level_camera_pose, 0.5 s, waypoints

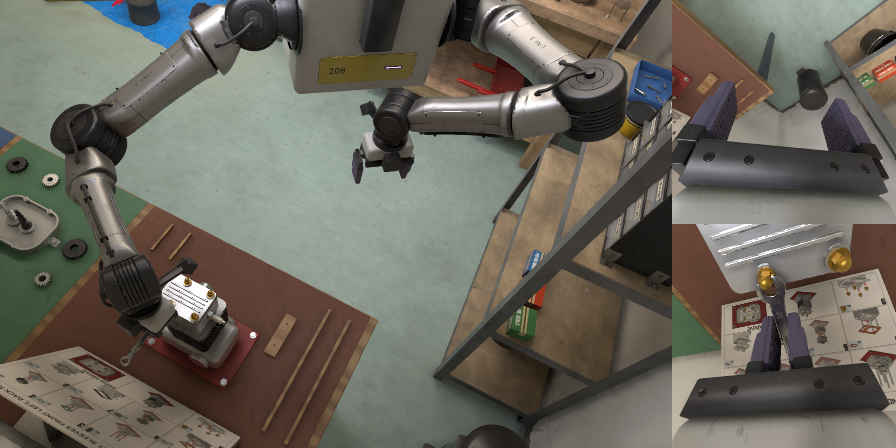R -235 917 344, 0 100 0, 87 0 -49, 12. L 194 845 686, 0 100 0, 98 0 22, 94. Base. Camera 1164, 10 84 54, 99 -12 0
R441729336500600500587500451012 L549711421500600500598500522094 B500500500

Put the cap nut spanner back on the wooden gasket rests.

R442721345500600500598500478000 L548711421
